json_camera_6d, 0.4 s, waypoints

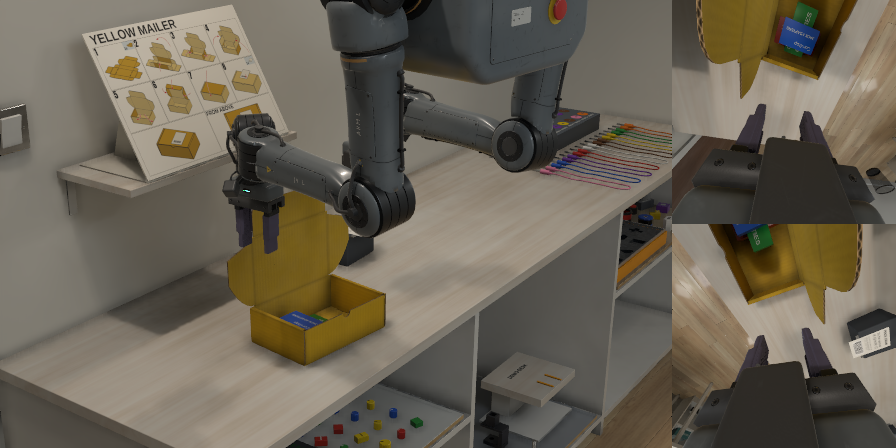R 61 -46 2179, 1 94 35, -63 -26 73, 50. L -144 34 1971, 1 94 35, 81 19 -55, 50. Base. Camera 969, -1 -94 -35
{"right": {"position": [0.061, -0.046, 2.179], "rotation": [-0.780, 0.226, -0.583, -0.626, -0.265, 0.734], "gripper": 0.050}, "left": {"position": [-0.144, 0.034, 1.971], "rotation": [0.582, -0.288, 0.761, 0.813, 0.192, -0.549], "gripper": 0.050}, "base": [0.000, 0.000, 0.000]}

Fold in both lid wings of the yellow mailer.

{"right": {"position": [0.019, -0.060, 2.216], "rotation": [-0.689, 0.262, -0.676, -0.725, -0.238, 0.646], "gripper": 0.050}, "left": {"position": [-0.190, 0.018, 2.011], "rotation": [0.687, -0.260, 0.679, 0.727, 0.237, -0.644], "gripper": 0.050}, "base": [0.000, 0.000, 0.000]}
